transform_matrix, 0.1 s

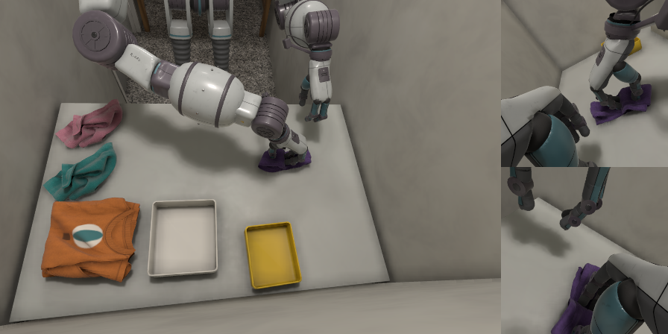R 637 225 31, -2 -13 -99, 17 98 -13, 31, tips 21 32 153, 30 83 155, 6 84 154. L 510 320 113, 0 0 -100, -98 -21 0, 42, tips 21 -27 153, 30 -89 155, 6 -89 155. Base. Camera 1018 -44 822, -40 18 -90, 15 98 13
right matrix: -0.985 0.174 -0.019 0.637 0.175 0.976 -0.131 0.225 -0.004 -0.132 -0.991 0.031; gripper: 0.031; thumb: 0.021 0.032 0.153; index: 0.030 0.083 0.155; middle: 0.006 0.084 0.154
left matrix: 0.206 -0.978 -0.002 0.510 -0.978 -0.206 0.000 0.320 -0.001 0.002 -1.000 0.113; gripper: 0.042; thumb: 0.021 -0.027 0.153; index: 0.030 -0.089 0.155; middle: 0.006 -0.089 0.155
base: 0.000 0.000 0.000

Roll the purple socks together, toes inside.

right matrix: -0.985 0.174 -0.019 0.639 0.175 0.976 -0.132 0.228 -0.005 -0.133 -0.991 0.031; gripper: 0.024; thumb: 0.021 0.034 0.153; index: 0.030 0.078 0.155; middle: 0.006 0.080 0.154
left matrix: 0.206 -0.978 -0.001 0.510 -0.978 -0.206 0.000 0.320 0.000 0.001 -1.000 0.113
